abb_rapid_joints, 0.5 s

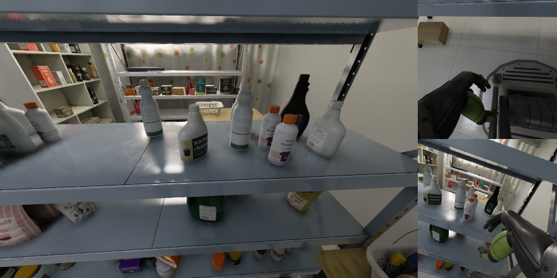R joints 94 129 -29 123 132 -81 27, 184 -378 1312, 37 33 -87, 93 -15 34, 43, tips 15 17 124, 24 76 126, 6 76 125, -10 40 66, -21 39 59. L joints -19 32 -56 72 -16 -24 115, 64 178 471, -30 -48 -83, -74 -44 52, 52, tips 15 -13 124, 24 -80 125, 6 -80 125, -10 -40 66, -22 -39 60. Torso joints 442. Base. Head -7 30. Camera 108 -11 1437, 86 -10 -50, -12 -99 0
T_ROB_R: MoveAbsJ [94.4,129.0,-29.2,123.0,132.5,-80.7,27.3], vmax, fine, tool0;
T_ROB_R: g_MoveTo 43.4;
T_ROB_R: Set_thumb [14.6,17.5,123.9];
T_ROB_R: Set_index [23.6,75.8,125.6];
T_ROB_R: Set_middle [6.3,76.1,125.2];
T_ROB_R: Set_ring [-9.8,39.9,65.8];
T_ROB_R: Set_little [-21.3,38.9,59.5];
T_ROB_L: MoveAbsJ [-18.8,31.8,-56.1,71.9,-15.7,-24.4,114.7], vmax, fine, tool0;
T_ROB_L: g_MoveTo 52.0;
T_ROB_L: Set_thumb [15.1,-13.1,123.9];
T_ROB_L: Set_index [23.8,-80.2,125.4];
T_ROB_L: Set_middle [5.8,-80.1,125.5];
T_ROB_L: Set_ring [-9.9,-40.3,66.1];
T_ROB_L: Set_little [-21.7,-38.7,59.7];
Set_torso [442.2];
Set_base [0.0,0.0,0.0];
Set_head [-6.9,29.8];

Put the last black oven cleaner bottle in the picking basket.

T_ROB_R: MoveAbsJ [94.3,128.9,-29.3,123.1,132.3,-80.6,27.4], vmax, fine, tool0;
T_ROB_R: g_MoveTo 43.5;
T_ROB_R: Set_thumb [14.6,17.6,123.9];
T_ROB_R: Set_index [23.6,76.1,125.6];
T_ROB_R: Set_middle [6.3,76.9,125.2];
T_ROB_R: Set_ring [-9.9,39.8,65.8];
T_ROB_R: Set_little [-20.9,39.0,58.9];
T_ROB_L: MoveAbsJ [-18.6,31.8,-56.2,71.8,-15.6,-24.5,114.6], vmax, fine, tool0;
T_ROB_L: g_MoveTo 52.2;
T_ROB_L: Set_index [23.6,-81.1,125.4];
T_ROB_L: Set_middle [5.8,-80.9,125.4];
T_ROB_L: Set_ring [-10.0,-40.6,65.3];
T_ROB_L: Set_little [-21.5,-38.8,59.8];
Set_base [2.2,3.2,0.8];
